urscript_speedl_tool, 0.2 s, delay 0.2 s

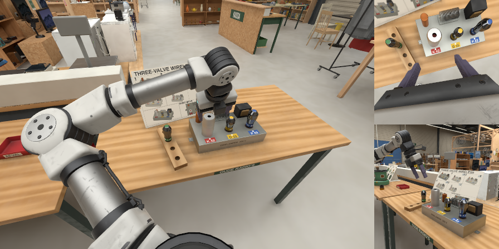R 94 344 439, 9 91 40, 97 -17 18, 86. Base. Head 6 42. Camera 595, 0 67 74, 100 0 0

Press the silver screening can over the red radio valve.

halt
